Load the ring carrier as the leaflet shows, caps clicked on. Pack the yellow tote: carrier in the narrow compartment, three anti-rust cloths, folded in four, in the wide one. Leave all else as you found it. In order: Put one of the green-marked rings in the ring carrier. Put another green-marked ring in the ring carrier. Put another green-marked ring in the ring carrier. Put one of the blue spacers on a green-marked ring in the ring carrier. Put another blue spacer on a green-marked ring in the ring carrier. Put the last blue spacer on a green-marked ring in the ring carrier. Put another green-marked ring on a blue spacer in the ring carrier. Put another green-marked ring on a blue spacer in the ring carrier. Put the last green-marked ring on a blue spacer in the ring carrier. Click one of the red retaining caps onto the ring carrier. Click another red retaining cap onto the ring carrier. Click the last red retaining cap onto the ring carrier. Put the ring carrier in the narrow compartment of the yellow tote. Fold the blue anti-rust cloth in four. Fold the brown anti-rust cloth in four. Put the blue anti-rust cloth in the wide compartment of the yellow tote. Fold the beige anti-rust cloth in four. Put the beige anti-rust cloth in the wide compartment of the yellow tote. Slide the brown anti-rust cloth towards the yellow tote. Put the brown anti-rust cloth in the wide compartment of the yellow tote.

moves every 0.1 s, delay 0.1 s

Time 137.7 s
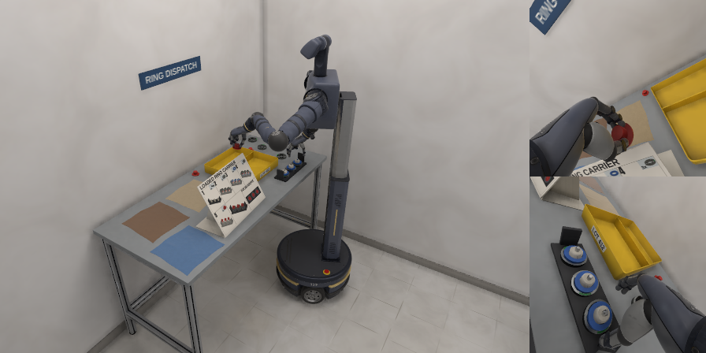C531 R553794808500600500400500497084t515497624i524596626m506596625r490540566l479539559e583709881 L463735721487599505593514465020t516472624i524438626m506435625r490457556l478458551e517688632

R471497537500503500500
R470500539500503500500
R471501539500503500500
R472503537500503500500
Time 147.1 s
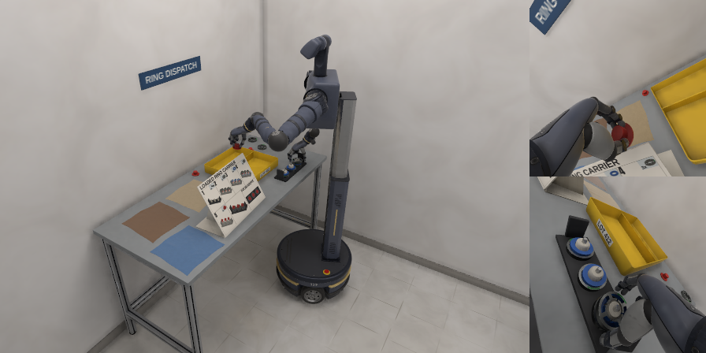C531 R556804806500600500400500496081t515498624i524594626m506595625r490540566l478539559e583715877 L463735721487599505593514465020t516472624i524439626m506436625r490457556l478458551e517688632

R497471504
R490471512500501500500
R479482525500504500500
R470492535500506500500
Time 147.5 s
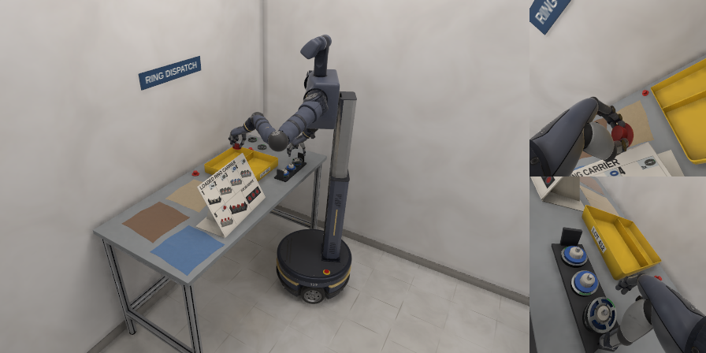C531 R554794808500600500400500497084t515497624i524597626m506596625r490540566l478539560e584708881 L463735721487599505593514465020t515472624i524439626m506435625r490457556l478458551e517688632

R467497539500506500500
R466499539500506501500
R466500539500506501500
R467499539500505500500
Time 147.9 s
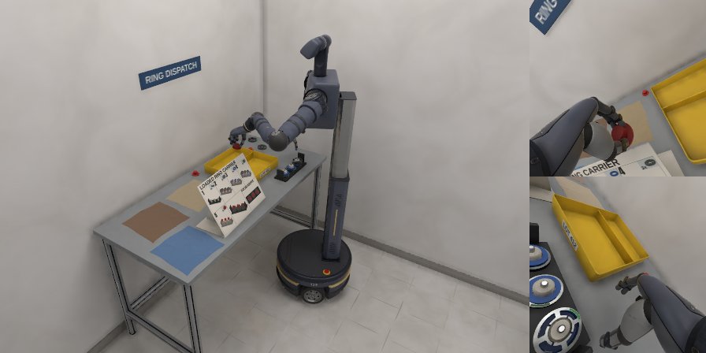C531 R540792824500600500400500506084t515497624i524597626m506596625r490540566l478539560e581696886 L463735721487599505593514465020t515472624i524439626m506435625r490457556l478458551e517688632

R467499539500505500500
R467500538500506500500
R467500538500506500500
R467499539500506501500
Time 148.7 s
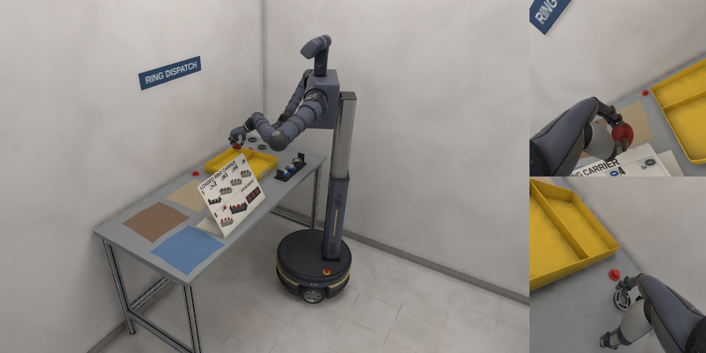C531 R511791857500600500403500523084t515497624i524597626m506596625r490540566l478539560e578686889 L463735721487599505593514465020t515472624i524439626m506435625r490457556l478458551e517688632

R467502538500506500500e487504499
R472510532501505500500
R482522520501503501500
R494529509
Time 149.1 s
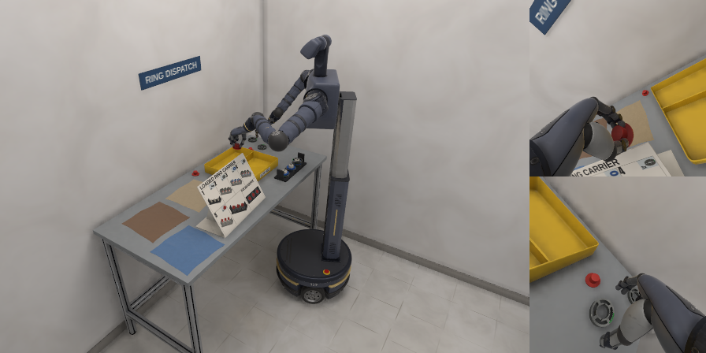C531 R497793872500600500405500530084t515497624i524597626m506596625r490540566l478539560e573688889 L463735721487599505593514465020t515472624i524439626m506435625r490457556l478458551e517688632

R499523503
R500514500
R501506499
hold
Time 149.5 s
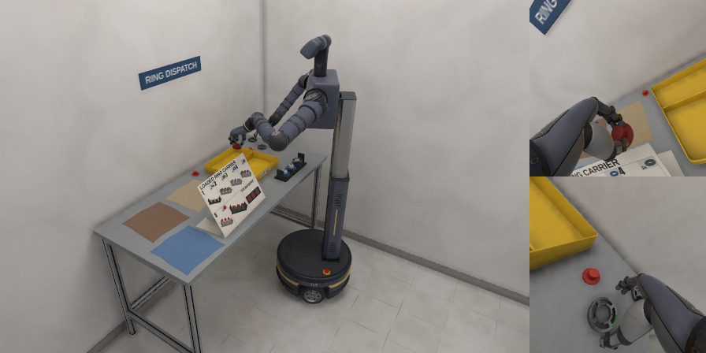C531 R495803875500600500405500531084t515497624i524597626m506596625r490540566l478539560e570696886 L463735721487599505593514465020t515472624i524439626m506435625r490457556l478458551e517688632

hold
R500504500
R500510500
R501516499
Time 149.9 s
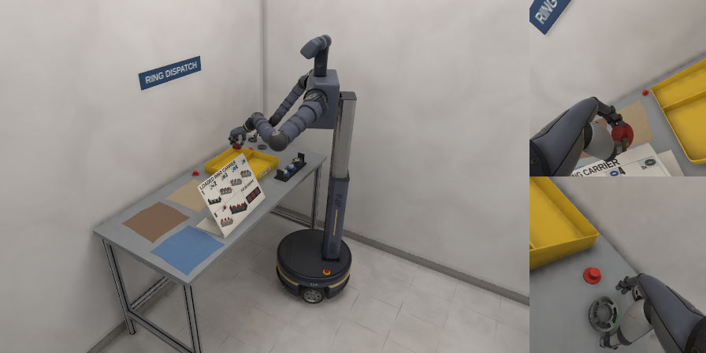C531 R495804875499600500405499531084t515497624i524597626m506596625r490540566l478539560e570697886 L463735721487599505593514465020t515472624i524439626m506435625r490457556l478458551e517688632

R501519499
R500517499
R500512500
hold
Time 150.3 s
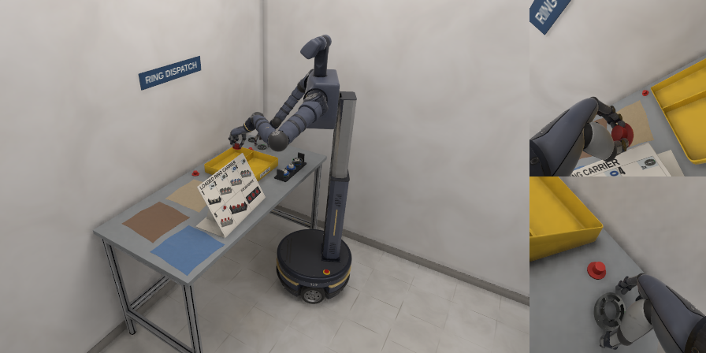C531 R496811874499600500405499531084t515497624i524597626m506596625r490540566l478539560e569702884 L463735721487599505593514465020t515472624i524439626m506435625r490457556l478458551e517688632

R500501500
hold
R500500500500500499500
hold
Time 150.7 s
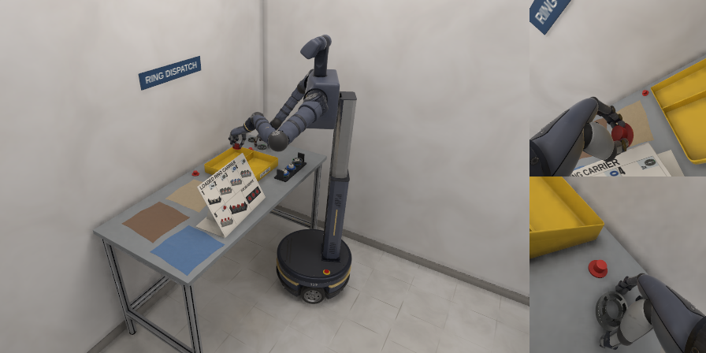C531 R496813875499600500405499531084t515497624i524597626m506596625r490540566l478539560e569704883 L463735721487599505593514465020t515472624i524439626m506435625r490457556l478458551e517688632

hold
Rt500504500i500497500m500496500
Rt500512500i500489500m500488500
Rm500488500
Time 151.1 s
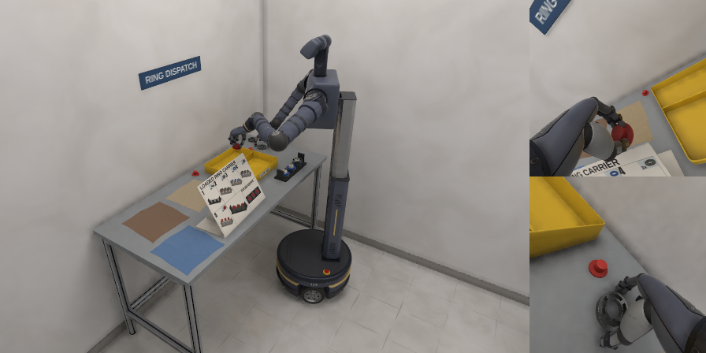C531 R496813875500600500405500531083t515498625i524596626m506595625r490540566l478539560e568703883 L463735721487599505593514465020t515472624i524439626m506435625r490457556l478458551e517688632

Rt500511500i500490500m500488500
Rt500501500i500502500m500499500
Rt500508500i499499500m500497499r500500499l501500499
Rt501515500i499496500m500494499r500500497l501500497
Rt501518500i499493500m500492499
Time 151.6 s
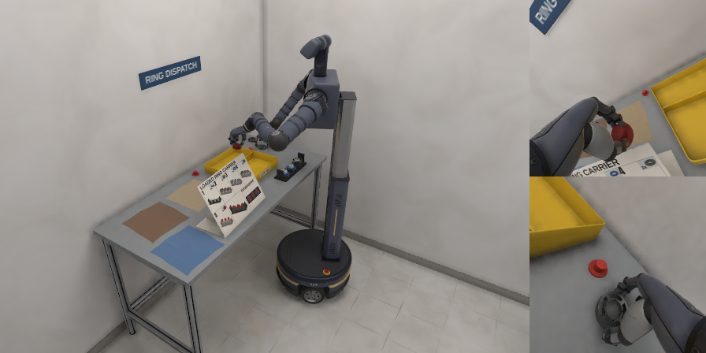C531 R496813875500600500405500531066t515506625i524588626m506586626r490540566l479539559e568703883 L463735721487599505593514465020t515472624i524439626m506435625r490457556l478458551e517688632

Rt501518499i500492500m500490499r500500497l501500497
Rr500500497l501500498
Rl500500498
Rm500490498r500500497l500500498
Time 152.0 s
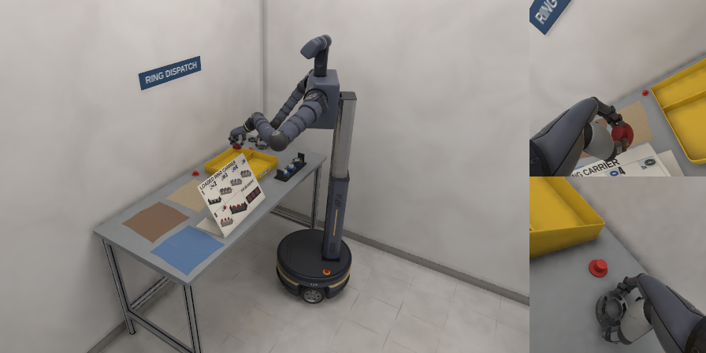C531 R496813875500600500405500531064t515508625i524587626m506586626r490540561l479539555e568703883 L463735721487599505593514465020t515472624i524439626m506435625r490457556l478458551e517688632

hold
R500499500r500501497l500501498
R500493499
R501485499
R502474499r500501498l500501498
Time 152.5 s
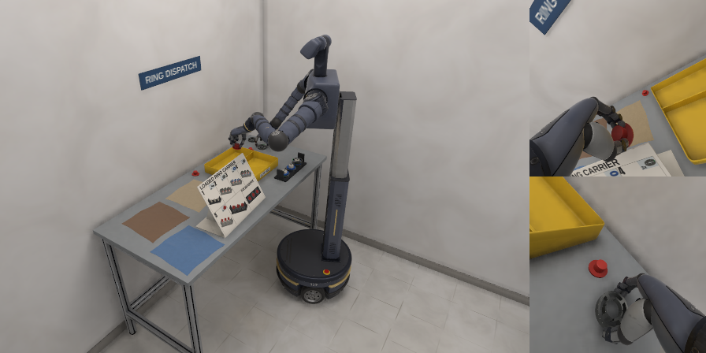C531 R496812874500600500405500531063t515508625i524587626m506586625r490541558l479540553e568703884 L463735721487599505593514465020t515472624i524439626m506435625r490457556l478458551e517688632

R503464498
R506459492500499500500
R511461483500498500500t500517499r499502499l500501500
R517475470500497500500
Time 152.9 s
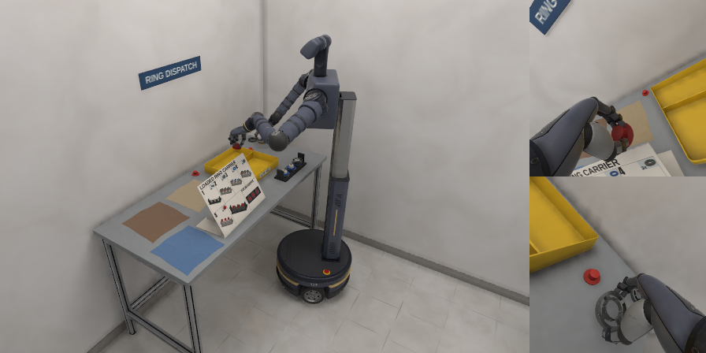C531 R497798873500600500405500531063t515508625i524587626m506586625r490542556l478541551e572692888 L463735721487599505593514465020t515472624i524439626m506435625r490457556l478458551e517688632

R522491460499496500500
R524499455499495500500
R524500456500494500500e500504499
R524500455500494500500
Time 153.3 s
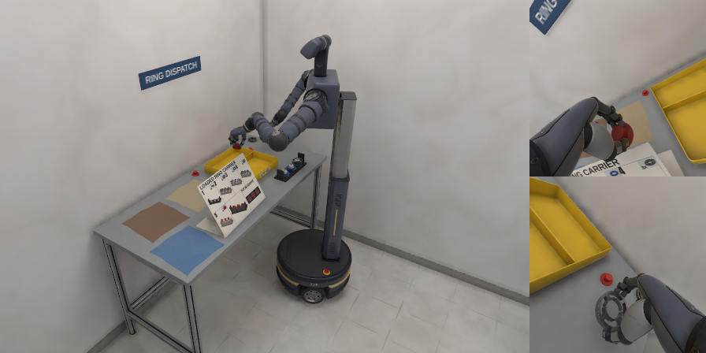C531 R506791858500600500403500525063t515508625i524587626m506586625r489543556l478542551e576689889 L463735721487599505593514465020t515472624i524439626m506435625r490457556l478458551e517688632

R524499455500495500500
R525500455499495500500
R524500455499495500500
R524500455500495500500 Lt502488497
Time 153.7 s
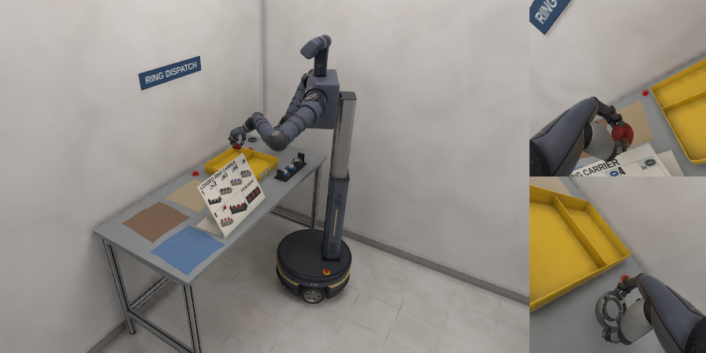C531 R516791839499600500402499517063t515508625i524587626m506586625r489543556l478542551e576693887 L463735721487599505593514465020t515472624i524439626m506435625r490457556l478458551e517688632

R524500456500494500500
R524500456500494499500e497525489
R524500455500495499500e496528487
R524500455500495500500e498531484
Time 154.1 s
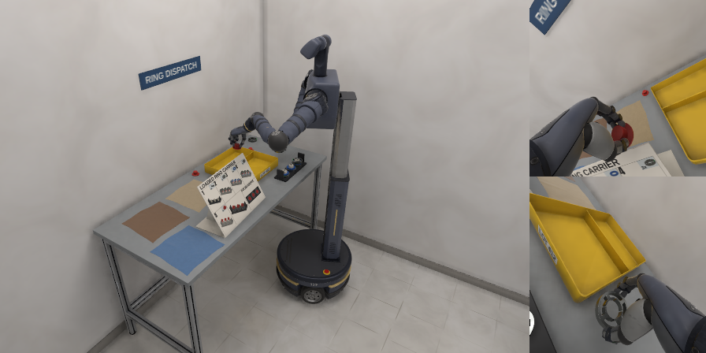C531 R527792820500600500400500509063t515508625i524587626m506586625r489543556l478542551e575703884 L463735721487599505593514465020t516472624i524439626m506436625r490457556l478458551e517688632

R525500455500495500500e500532481
R525499455500495500500e501533479
R524500456500495500500e502533476
R520504462499495500500
